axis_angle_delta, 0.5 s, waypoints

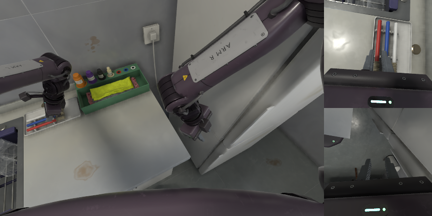R 362 -171 128, -8 -47 -88, 75 -61 26, 32. L 505 485 64, -16 56 -81, 91 40 10, 17. Base. Camera 128 -1 658, 56 -3 -83, -5 -100 0

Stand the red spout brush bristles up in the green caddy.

right position: 0.0 0.0 0.0
left position: -0.4 1.8 -3.4; rotation: -0.46 0.89 -0.01 1.3
base: 0.0 0.0 0.0
